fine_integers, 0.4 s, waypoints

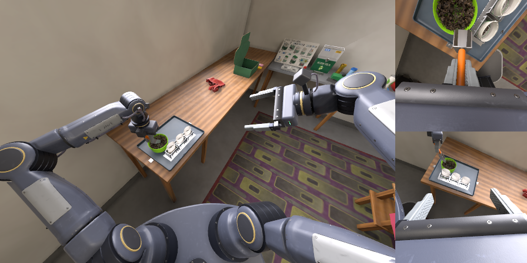R 347 -229 434, 53 61 -59, 84 -43 33, 110. L 475 166 198, 3 -2 -100, -30 -96 1, 13. Base. Camera 48 11 719, 64 -13 -76, -17 -98 2
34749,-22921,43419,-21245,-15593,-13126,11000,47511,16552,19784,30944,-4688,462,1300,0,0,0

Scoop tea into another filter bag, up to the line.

34767,-22901,43418,-21247,-15579,-13125,11000,48994,20971,16465,29892,-9111,659,14,5,-18,0
